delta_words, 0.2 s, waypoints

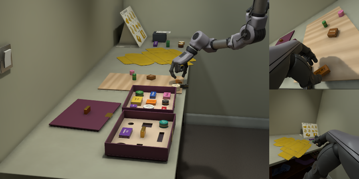R 708 342 2276, -56 82 7, -41 -36 84, 96, tips 15 -12 123, 26 105 124, 5 106 125, -16 106 122, -40 102 103. L 238 618 1978, 0 100 0, 97 0 23, 34, tips 15 -22 124, 23 -71 125, 5 -71 125, -11 -40 66, -27 -38 60. Base. Camera 676, 0 33 94, 100 0 0

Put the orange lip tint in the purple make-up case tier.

L left 1 down 14 away 1 open 1t500500500i500500500m500500500r500500500l500500500 B500500500
